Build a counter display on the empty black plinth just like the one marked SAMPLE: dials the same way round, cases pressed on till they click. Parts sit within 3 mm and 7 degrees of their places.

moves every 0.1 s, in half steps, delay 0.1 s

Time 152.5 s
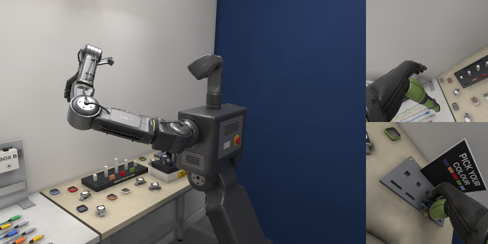C512 R500647692524597508422514561004t515535625i524554626m506553625r490540566l479539559e575571648 L394542539500600500579500439096t515512623i521394624m504394625r487393622l472396602e422538463

Rt501513496m500497498l501500497
Ri498493498r500500497
Rt500510497r500500497l501501498
Ri498492497m499496498r500500497l501500498
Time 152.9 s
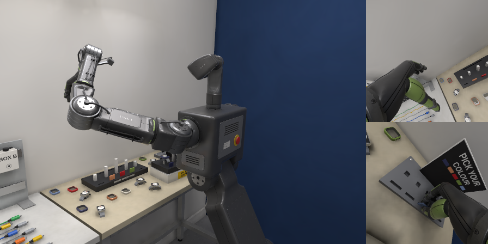C512 R500647692524597508422514561001t516538624i524554626m507554625r490540562l479540556e575571648 L394542539500600500579500439096t515512623i521394624m504394625r487393622l472396602e422538463

Rr500500497l500500498
hold
R503492496r500500497l500500498
R503482496
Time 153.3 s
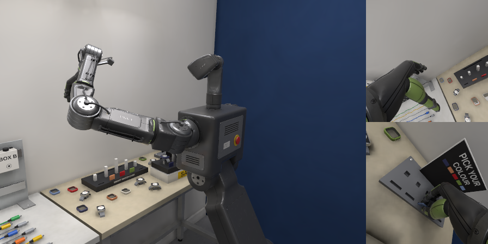C512 R500647692524597508422514561001t515538624i525554626m506554625r491540559l479540554e575570648 L394542540500600500579500439096t515512623i521394624m504394625r487393622l472396602e422538463

R501468497r500501498l500501498
R500454496
R498448492
R490448485i498494498m500495498r499501499l500501499e503478501
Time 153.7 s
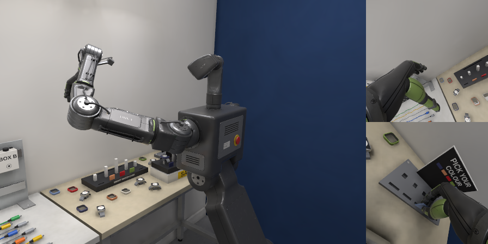C512 R500639691524597508422514561001t515538624i524553626m506554625r491540557l479541552e577568648 L394542539500600500579500439096t515512623i521394624m504394625r487393622l472396602e422538463

R483452475503500501500
R474454464
R468458451501500502500t502510497r500502499
R459462438
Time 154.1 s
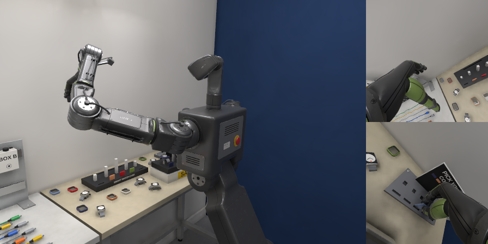C512 R494630684523597509422512561001t515538624i524553626m506554625r490542556l478542551e576565649 L394542539500600500579500439096t515512623i521394624m504394625r487393622l472396602e422538463

R452468430502500504500
R446476422502498504500
R444482419502498504500
R440486414502500504500
